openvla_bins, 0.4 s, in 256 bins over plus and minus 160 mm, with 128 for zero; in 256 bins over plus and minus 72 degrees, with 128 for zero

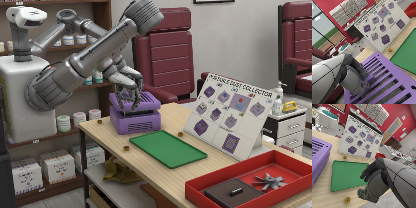R -117 6 1534, 1 95 31, 99 2 -10, 29, tips 15 28 134, 26 73 135, 7 73 135, -11 44 71. L -104 -48 1798, 1 95 31, -96 9 -25, 6, tips 16 -38 133, 26 -61 136, 7 -60 135, -11 -47 60. Base. Camera 669, -1 -95 -31

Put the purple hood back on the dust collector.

128 128 128 128 128 128 72 128 128 128 128 128 128 128 128 128 128 128 128 128 136 130 128 128 128 0 128 128 128 128 128 128 128 128 128 128 128 128 128 128 128
